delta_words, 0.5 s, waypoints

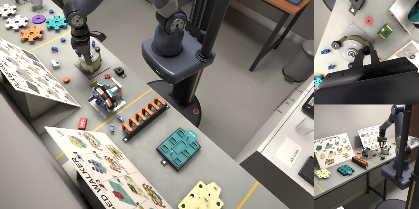R -264 703 673, 0 100 0, 17 0 -98, 22. Base. Camera 1669, 5 84 54, 100 -6 0

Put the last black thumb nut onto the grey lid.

R right 1 down 7 away 1 cw 6 close 22 B500500500
